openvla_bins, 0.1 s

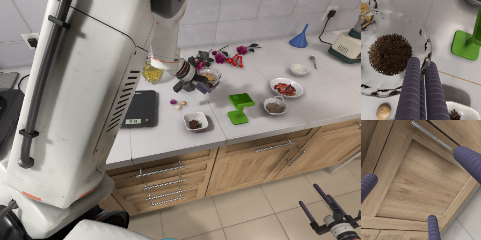R 572 322 751, -3 -52 85, 98 13 11, 116. L 107 -124 724, 63 30 72, 62 36 -70, 10. Camera 1410, 0 -67 -75

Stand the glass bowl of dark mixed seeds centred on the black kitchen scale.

128 128 128 128 128 128 255 116 129 126 128 124 124 1
